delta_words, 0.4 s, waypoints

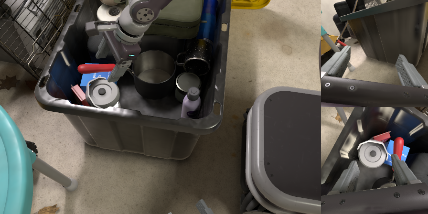R -133 641 530, -46 89 -3, -45 -20 87, 67. L 71 787 187, -50 7 87, 80 43 42, 94. Camera 1065, 1 85 53, 100 -1 0

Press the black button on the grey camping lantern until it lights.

R right 10 up 11 away 1 tipright 1 open 27 L right 0 tipaway 0
